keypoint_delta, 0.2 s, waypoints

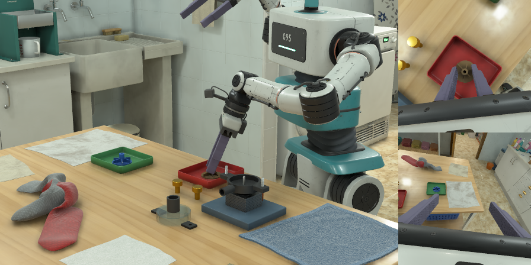R -18 274 2243, -75 54 -38, -50 -10 86, 128. L 31 635 1780, -37 93 0, 1 0 100, 36. Base. Camera 668, 0 29 96, 100 1 0

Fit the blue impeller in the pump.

R500500500 L499483500500500506500500497 B500500500
